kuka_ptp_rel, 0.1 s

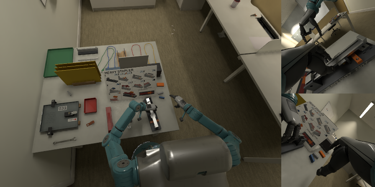R joints 11 46 -31 131 9 -53 38, 448 -173 993, 40 14 -91, 85 31 42, 56, tips 15 -2 125, 15 96 125, 6 43 74. L joints 35 20 -45 94 66 -66 -40, 415 -1 914, -1 -18 -98, -13 98 -18, 20, tips 16 -29 124, 22 -64 125, 4 -64 125. Torso joints 389. Base. Camera 113 192 1966, 41 -11 -91, -16 -99 5

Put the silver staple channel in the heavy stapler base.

R: PTP_REL {A1 0.00, A2 -0.03, A3 -0.02, A4 0.05, A5 -0.05, A6 -0.07, A7 0.00}
R: GRIP(56.0)
L: PTP_REL {A1 1.14, A2 -0.82, A3 -1.18, A4 -0.42, A5 -1.84, A6 -1.44, A7 1.81}
L: GRIP(4.9)
